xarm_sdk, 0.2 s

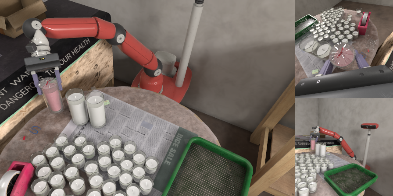R 666 -158 150, 53 58 -62, 75 -66 2, 59. Camera 1047 357 754, -63 -24 -74, -43 90 7
arm.set_servo_cartesian([666.4, -158.5, 150.2, 178.1, -51.6, 50.2])
arm.set_gripper_position(456)

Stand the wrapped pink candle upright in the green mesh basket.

arm.set_servo_cartesian([696.0, -144.3, 188.3, 173.0, -56.3, 50.3])
arm.set_gripper_position(381)
